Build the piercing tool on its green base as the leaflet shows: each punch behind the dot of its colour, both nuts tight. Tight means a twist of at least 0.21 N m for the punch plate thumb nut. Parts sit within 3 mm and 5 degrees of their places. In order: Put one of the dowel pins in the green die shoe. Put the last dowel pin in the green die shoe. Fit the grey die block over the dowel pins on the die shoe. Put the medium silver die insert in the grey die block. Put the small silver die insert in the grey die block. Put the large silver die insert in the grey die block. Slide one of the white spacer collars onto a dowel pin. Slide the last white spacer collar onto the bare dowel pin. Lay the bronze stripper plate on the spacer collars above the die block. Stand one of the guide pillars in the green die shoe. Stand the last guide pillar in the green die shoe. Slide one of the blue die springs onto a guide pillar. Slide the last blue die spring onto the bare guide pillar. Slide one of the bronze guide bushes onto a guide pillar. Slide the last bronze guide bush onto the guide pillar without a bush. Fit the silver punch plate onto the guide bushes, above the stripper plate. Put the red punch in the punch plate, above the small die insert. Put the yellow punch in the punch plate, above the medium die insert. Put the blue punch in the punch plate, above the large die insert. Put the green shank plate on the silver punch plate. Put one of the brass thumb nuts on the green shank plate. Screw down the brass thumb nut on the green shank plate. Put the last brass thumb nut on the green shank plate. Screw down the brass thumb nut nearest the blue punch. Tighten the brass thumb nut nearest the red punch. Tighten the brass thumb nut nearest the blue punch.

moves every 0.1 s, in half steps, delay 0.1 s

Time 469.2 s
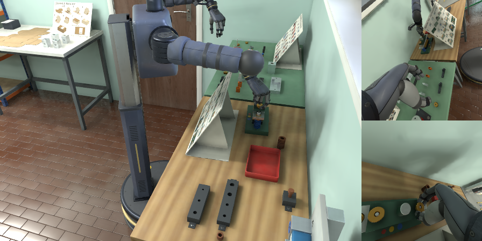C535 R587686548500600501556501417020t514528624i523563625m506563625r490540558l479540552e558609493 L547646691500600500455500589057t515489624i524418625m506417626r490460566l479460559e462604719

R500498500498564501500
Ri499493498r499501499l500501499
hold
hold
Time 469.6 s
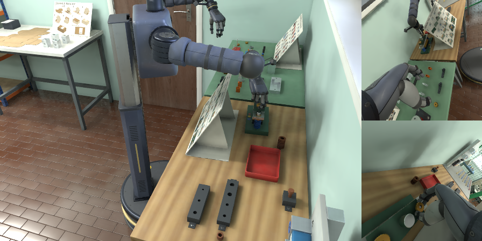C535 R587686547500600500521500402020t515528624i524563625m506563625r490541557l479541551e560615500 L547646691500600500455500589057t515489624i524418625m506417626r490460566l479460559e462604719

Rr500501499
hold
Rt501509498i499496499m500496499
Rt500499500i500499500m500499500r500499500
Rt500498500i500502500m500501500
Rt500498500i500503500m500503500
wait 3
Ri500501500m500501500r500500501l500500501
